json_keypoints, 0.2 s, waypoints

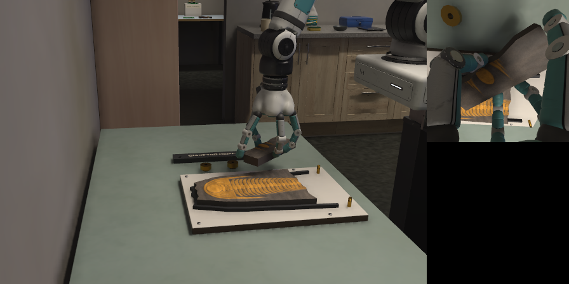R 464 104 932, 0 -1 -100, -65 76 -1, 54, tips 0 -36 147, 89 -29 145, 20 28 146, -20 28 147, -89 -29 145. Base. Camera 778 1144 1332, -15 -93 -34, -99 16 1
{"arm": {"points": [463.7, 105.2, 1052.4, 488.2, 76.4, 932.6, 440.3, 132.6, 932.1], "thumb": [0.0, -35.6, 147.0], "index": [89.0, -29.2, 145.3], "middle": [19.9, 28.0, 146.3], "ring": [-20.4, 28.1, 146.6], "little": [-88.9, -28.8, 145.5]}, "base": [0.0, 0.0, 0.000]}

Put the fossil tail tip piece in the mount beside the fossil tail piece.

{"arm": {"points": [427.5, 153.2, 1050.5, 452.8, 139.3, 930.4, 400.9, 167.6, 930.7], "thumb": [0.0, -16.0, 139.0], "index": [88.9, -29.1, 145.3], "middle": [15.2, 13.9, 140.8], "ring": [-14.8, 12.0, 140.5], "little": [-88.7, -28.9, 145.5]}, "base": [0.1, 0.0, 0.000]}
